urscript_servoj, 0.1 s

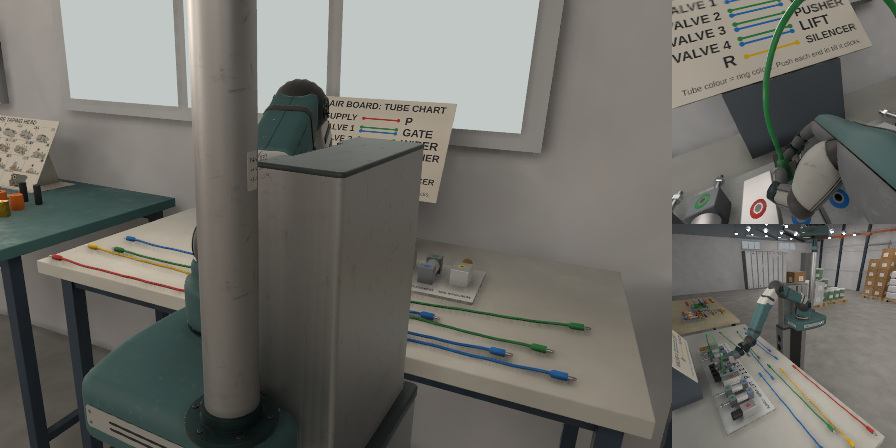R joints 74 56 91 -32 68, 295 -700 59, 71 -45 -54, -53 -85 1, 4, tips 18 33 106, 18 59 108, 6 45 63. Torso joints 648. Base. Camera -326 507 502, 42 -86 -29, -89 -45 4
servoj([1.2969, 0.9857, 1.5907, -0.5665, 1.1885])
rq_move(244)
set_thumb([0.018, 0.033, 0.106])
set_index([0.018, 0.059, 0.108])
set_middle([0.006, 0.045, 0.063])
set_torso([0.648])
set_base([0.000, 0.000, 0.0000])

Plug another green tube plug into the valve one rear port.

servoj([1.3065, 0.9707, 1.6233, -0.5828, 1.1858])
rq_move(230)
set_thumb([0.018, 0.030, 0.107])
set_index([0.018, 0.062, 0.108])
set_middle([0.007, 0.045, 0.063])
set_base([0.000, 0.000, -0.0001])
